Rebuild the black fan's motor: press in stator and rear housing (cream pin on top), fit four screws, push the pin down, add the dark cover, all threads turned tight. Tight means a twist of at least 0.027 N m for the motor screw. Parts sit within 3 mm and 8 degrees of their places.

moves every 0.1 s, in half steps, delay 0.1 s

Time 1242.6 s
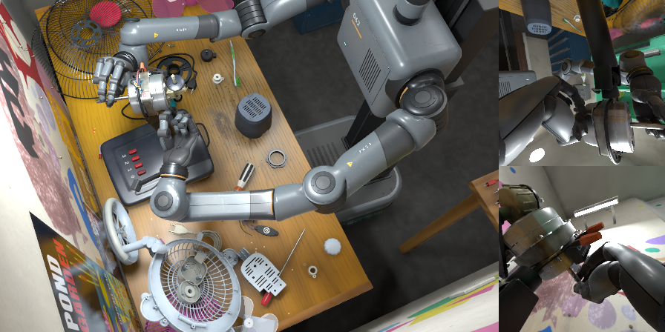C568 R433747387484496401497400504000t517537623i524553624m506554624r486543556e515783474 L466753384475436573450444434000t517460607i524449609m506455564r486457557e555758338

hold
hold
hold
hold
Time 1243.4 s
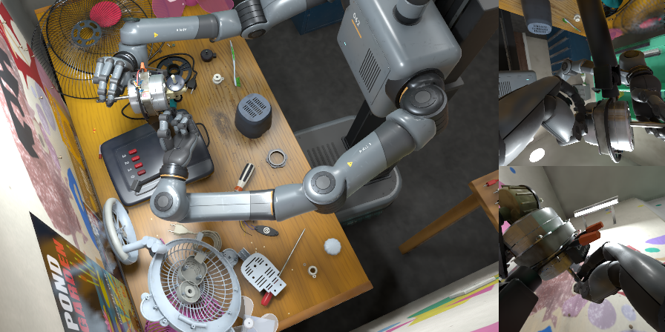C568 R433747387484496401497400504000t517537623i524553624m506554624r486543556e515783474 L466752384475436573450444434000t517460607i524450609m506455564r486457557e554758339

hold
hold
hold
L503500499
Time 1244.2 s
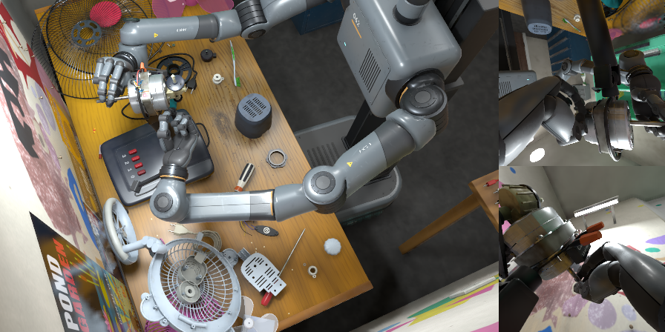C568 R433747387484496401497400504000t517537623i524553624m506554624r486543556e515783474 L466752383475436573450444434000t517460607i524450609m506455563r486457556e555758338

Lm500501504r500502504
L502500501i500502499m500501503r500501503
L501502503m500500502
L497504505r500500501
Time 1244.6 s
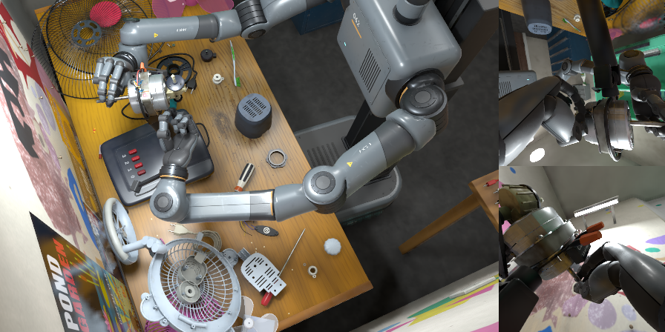C568 R433747387484496401497400504000t517537623i524553624m506554624r486543556e515783474 L466752384475436573450444434000t517460607i524450609m506456567r487459560e555758338

L495504504m500500501r500500501
L495502504
L495500501
L496500500t501499500
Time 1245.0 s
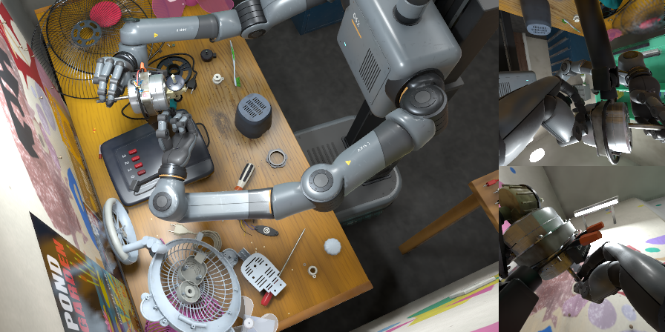C568 R433747387484496401497400504000t517537623i524553624m506554624r486543556e515783474 L465753384475436573450444434000t517460607i524450609m506456568r487458561e553758341

L496500500
L497500501
L497500501t500499499i500501499
L497500501
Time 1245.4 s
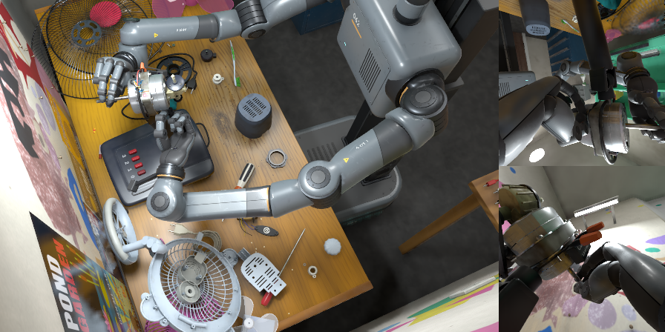C568 R433747387484496401497400504000t517537623i524553624m506554624r486543556e515783474 L464753384475436573450444434000t517461607i524450609m506456568r487458561e552759342

hold
hold
hold
L514508492t501500500i500501499m500500501r500501501
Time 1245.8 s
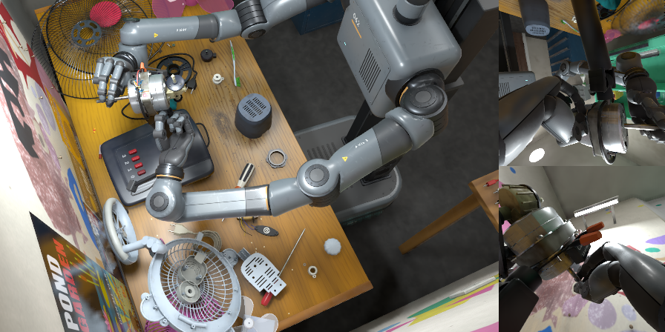C568 R433747387484496401497400504000t517537623i524553624m506554624r486543556e515783474 L464754384475436573450444434000t517461607i524449609m506456568r487458561e552759343

L527518483t500503501i500496500m500500503r500501503
L535530472507502497500t500507501i501491501m500500505r500501505
L537534471514506492500t500507501i501490501m500500505r500500505e525520478
L528528482529512480500i501494500r500500503
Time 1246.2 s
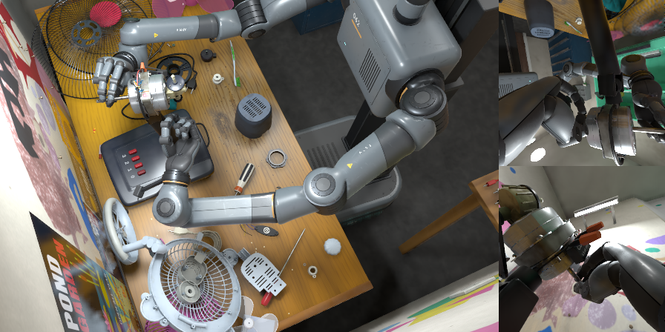C568 R433747387484496401497400504000t517537623i524553624m506554624r486543556e515783474 L469758380475434571448447433000t517465608i525443609m506456572r487460565e557762336

L513514494545518469500
L507508504554522465500m500500501
L507504504556522466500
L507502504556524466500
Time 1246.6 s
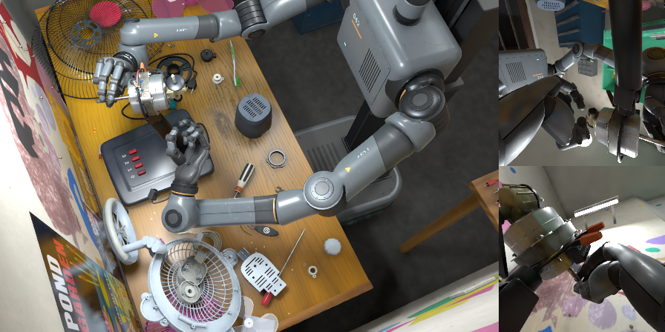C568 R433747387484496401497400504000t517537623i524553624m506554624r486543556e515783474 L472761378466421551431484429004t517468608i525439609m506456575r487460567e557772342

L507502504555524468500
L505500508555526468500
L503498507556528469500e513532513
L503496507555530470500
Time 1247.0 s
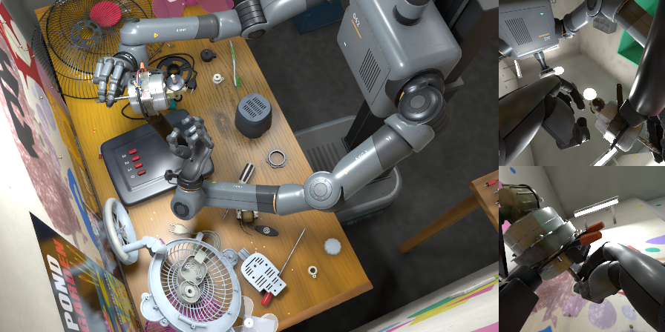C568 R433747387484496401497400504000t517537623i524553624m506554624r486543556e515783474 L472761378452416525421529446004t517468608i525439609m506456575r487460567e560780345

L500496507553530471500
L500494507553532471500
L500492507552534473500
L500492507552534473500
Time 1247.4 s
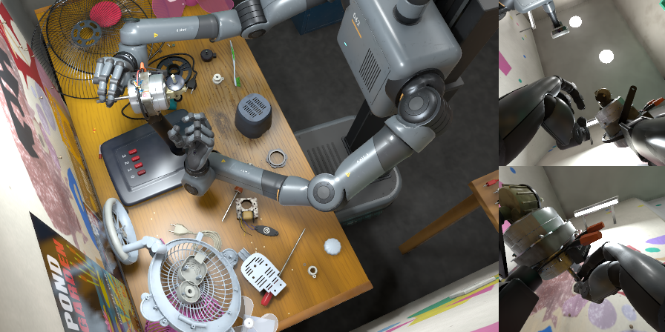C568 R433747387484496401497400504000t517537623i524553624m506554624r486543556e515783474 L472760378437423506423562484004t517468608i525439609m506456575r487460567e564787346

L499492506552536473500e521520496
L500492504551538475500
L498492503550538476500
L498492503550538476500
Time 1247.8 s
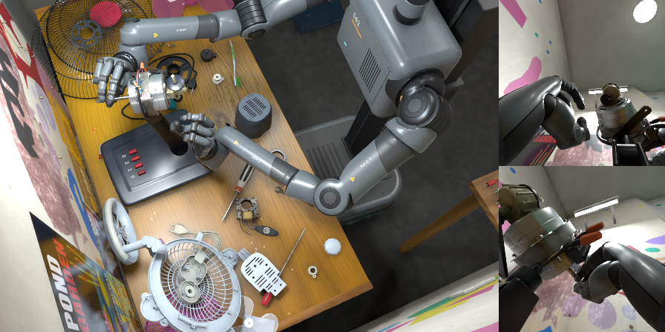C568 R433747387484496401497400504000t517537623i524553624m506554624r486543556e515783474 L471758379422437498439574529004t517468608i525439609m506456575r487460567e569791345

L497492505551538475500
L498494503550540476500e525514490
L497494501550540476500
L496494500548542475500
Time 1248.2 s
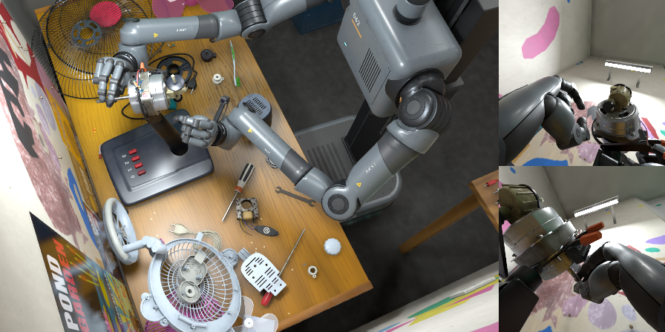C568 R433747387484496401497400504000t517537623i524553624m506554624r486543556e515783474 L469757380412453502467564570004t517468608i525439609m506456575r487460567e575795344

L496494500547540477500
L490494501537532481500e514500488
L484492504527522483500e500494493
L475490506514508488500e485492505
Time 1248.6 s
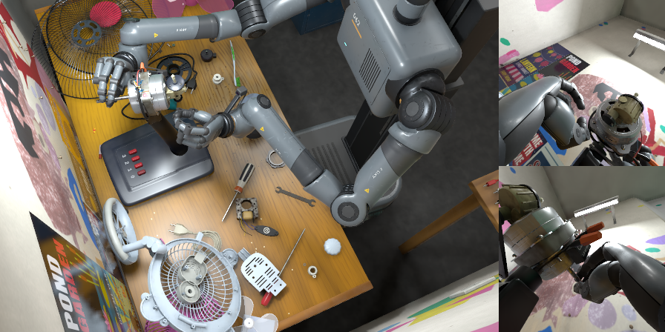C568 R433747387484496401497400504000t517537623i524553624m506554624r486543556e515783474 L467757380407465513498541591004t517468608i525439609m506456575r487460567e578795341

L473490509505500491500
L480494506
L493498503499498497500
hold
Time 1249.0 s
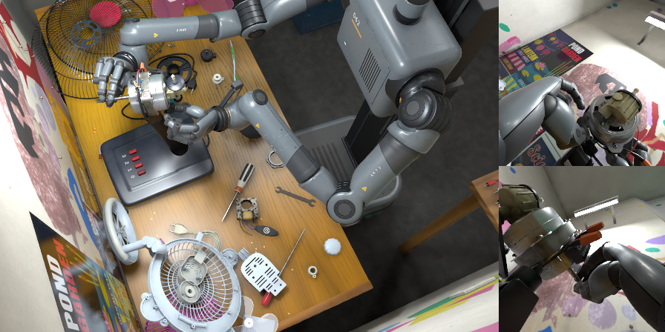C568 R433747387484496401497400504000t517537623i524553624m506554624r486543556e515783474 L462755381406470513501537593004t517468608i525439609m506456575r487460567e575794343

hold
L495498497501502503500
L488496497500506504500
L483494497499508506500
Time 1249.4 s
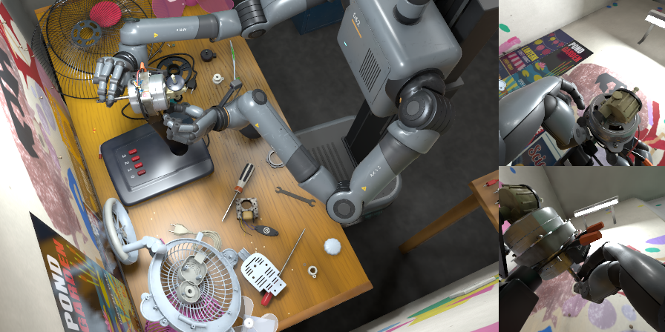C568 R433747387484496401497400504000t517537623i524553624m506554624r486543556e515783474 L462755381406469514501537593004t517468608i525439609m506456575r487460567e574794343

L486494496500508504500
L492496498
Lt501500500
L497496498499500502500
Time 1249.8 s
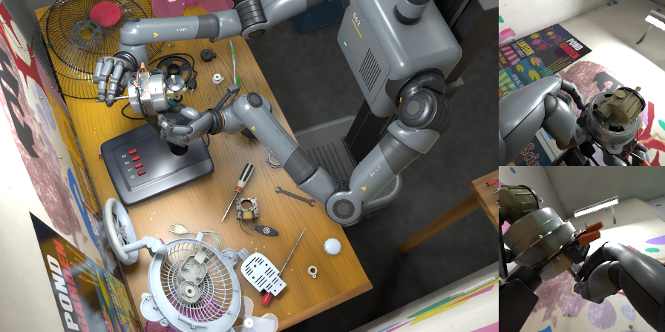C568 R433747387484496401497400504000t517537623i524553624m506554624r486543556e515783474 L460755381407467518505537593004t517468607i525439609m506456575r487460567e574793343

Lt501500501
hold
L498496499503498499500t501498501i500503500
L496496502515490495500t501496501i500505500
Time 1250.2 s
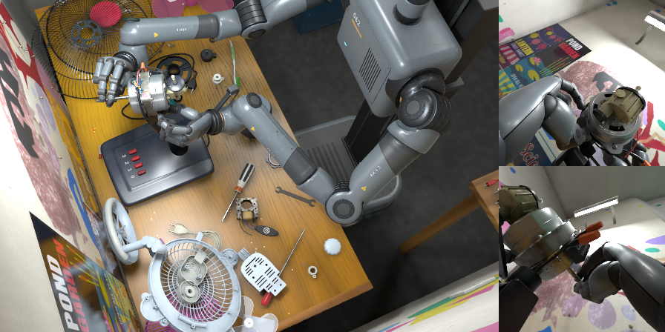C568 R433747387484496401497400504000t517537623i524553624m506554624r486543556e515783474 L460755381408466518505537593005t517469607i525439609m506456575r487460567e574793343

L495496504524482491500t500496501
Rt504522489i499486494m500491496 L496498507518486490500t500496500i499505500
L500496504507492492500t500497500i499505500
Lt501497500i500501500
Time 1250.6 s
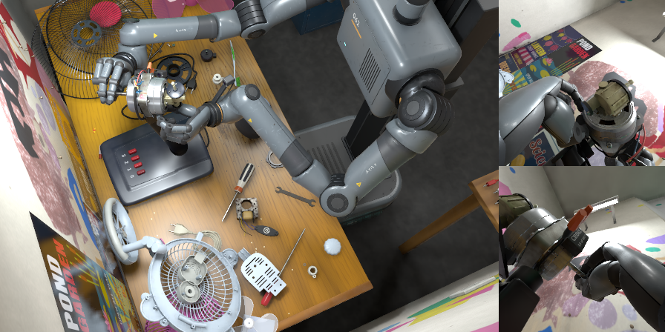C568 R432747387484496401496400504000t517545620i524553624m506546621r486543556e515783474 L459755380405471505498526597000t516464607i525444609m506456575r487460567e571795349

Rt504523489i499485494m500491495 L500496504496500500500t501496500i500499499
L500496504479502496500t501499500
Ri499485493 L500494500459506494500t501498499i499506498m500500499r500500499e514476450
Rt503518492i499488495m500494497r500501498 L501492498450506490500t501499498i499508497m500500497r500500498
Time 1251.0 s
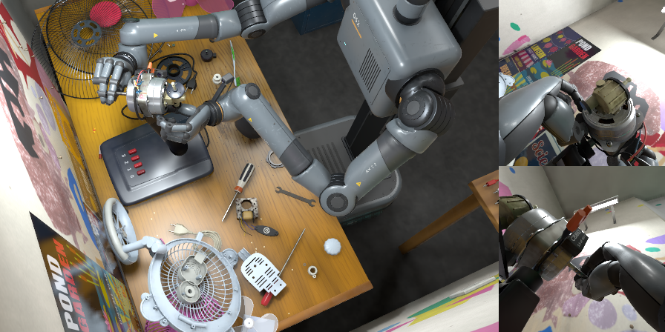C568 R432747387484496401496400504000t517544621i524552624m506545621r486543556e515783474 L458755380404474508499535594000t517461608i525443609m506456575r487460567e572793344

Rt501510495i499493497m500498499 L502492501460504492500t501496497r500500497
Rt500503499i500497499m500501501r500501498 L501494505480504497500m500500497r500500497
Rt499497500i500501500m500504502 L500496507493502500500t501493496m500500497
Rr500499502 Lt501492496i499506497r500499498
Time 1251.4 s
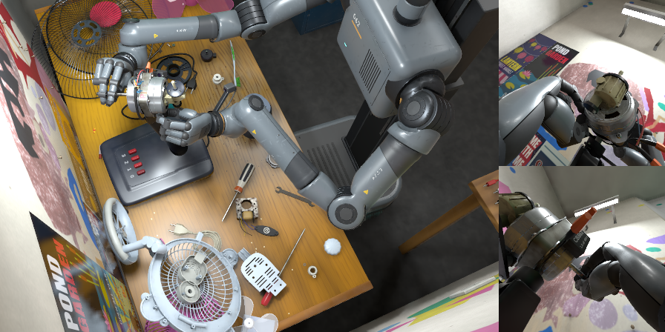C568 R433747387484497401496400504000t517542622i524552624m506547623r486544555e515783474 L459754380403480517503556583000t517464608i525447608m506456571r487460563e574790338

Rr500499504 Lm500500498
Ri500499500r500498505 L501500503
Lt501490495i499508496m500500499r500500499
Rr500499502
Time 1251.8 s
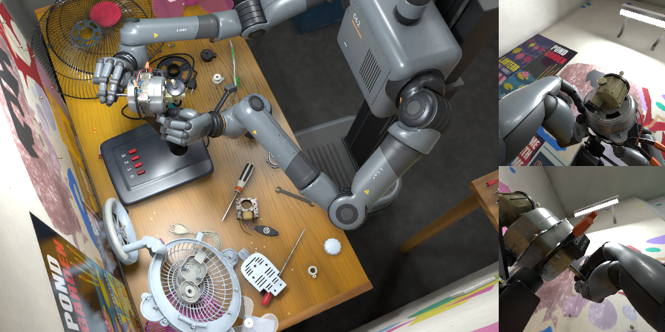C568 R433747387484497401496400504000t517540622i524553625m506549624r487541559e515783474 L459754380404480517503556583000t517464608i525446609m506456569r487459562e574790338

Ri500499500
Rr500500501 L498498503t502489494i499510494m500500498r500500498
Rt500501500 L498498503498500499500
Ri500499499r500500501 L498494503479502496500t502488494i499511494
L496490502454506491500t503487493i499511493m500500499r500499499
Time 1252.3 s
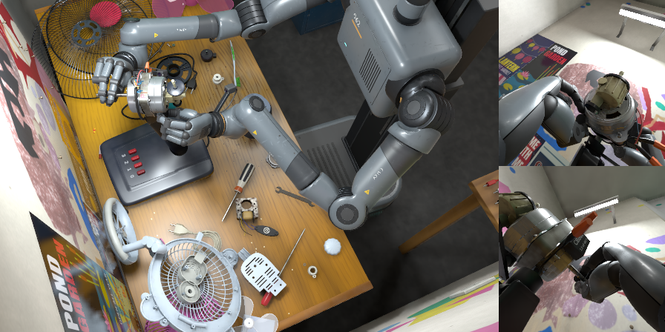C568 R433747387484497401496400504000t517540622i524552625m506550624r487541561e515783474 L459754380403482519504561579000t517463608i525447609m506456567r487459559e575789336

Ri500498500 L496490502460504492500
Rm500499500 L497494501480502497500t502485492i499512493m500499499
hold
Rt499502500i500498499 Lt502484491i499512492m500500499r500500499
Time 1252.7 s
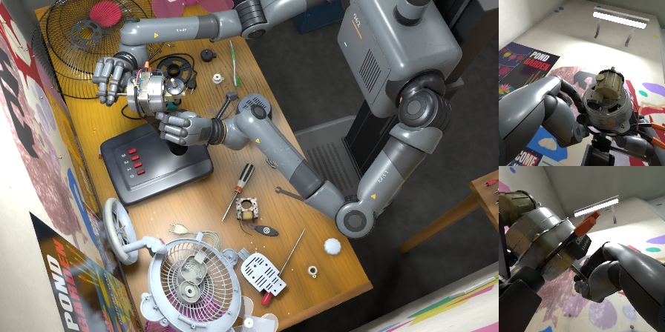C568 R433747387484497401496400504000t517540622i524552625m506549624r487541561e515783474 L459754380404489524508574566000t517464608i524447609m506455566r487458559e577784331

hold
Rt500502500 L498496503t501489495i499508495
Rt500502500 Lt500498499i500502499r500500501
L498496503508500502500t500501500i500499500r500500501
L500498504534504509500t500502500i500498500m500500501
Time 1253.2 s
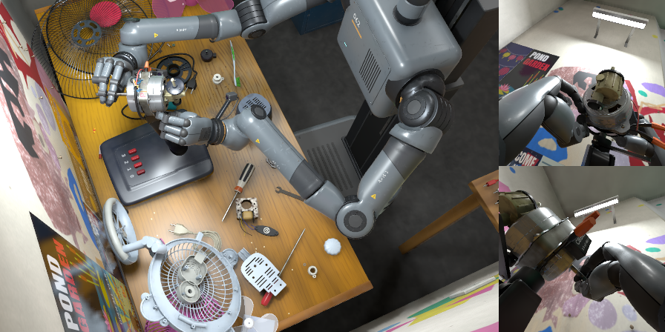C568 R433747387484497401496400504000t516540623i524552625m506549624r487541561e515783474 L459754380404488524508573568000t517465608i524448608m506456565r487458559e577785332

L500502507555506517500t500502500i500497501e484538546
R501498503m500499499 L500502507562506521500t500503500i500495501
L500502507552504518500t501506500i501491501m500500503r500501502
L501502505530502509500i501491501m500500505r500501505
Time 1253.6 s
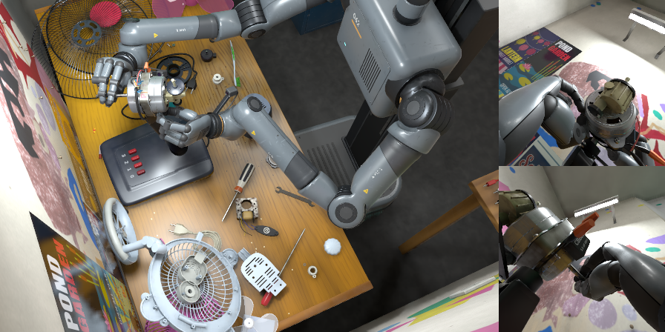C568 R433747387484497401496400504000t516540623i524552625m506549624r487541561e515783474 L459754381407468519505542591002t517468608i525443608m506456567r487458559e574793342

Rm500499500 Lm500500506r500501505
Lt500503500i500499500m500500505r500501505
Rt501511497i500494498m500495498 L502498501502500501500i500502500
Rt502518493i499490496m500491495r500500499 Lm500500502
